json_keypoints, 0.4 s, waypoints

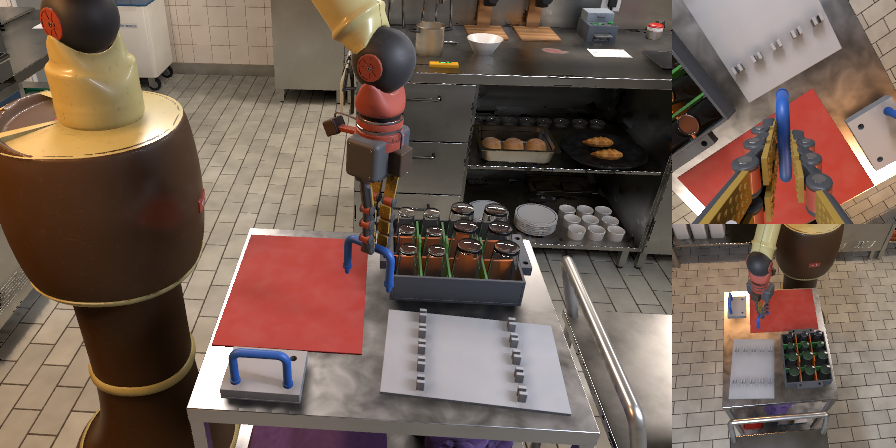R 534 -325 191, -1 0 -100, -61 -80 1, 11. Base. Camera 461 -1072 699, 2 84 -54, 100 -2 0
{"arm": {"points": [536.0, -324.5, 310.5, 543.8, -312.4, 190.4, 524.8, -337.4, 190.7]}, "base": [0.0, 0.0, 0.000]}

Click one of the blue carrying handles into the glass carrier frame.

{"arm": {"points": [671.7, -256.8, 328.5, 680.6, -252.0, 208.5, 662.6, -260.8, 208.5]}}
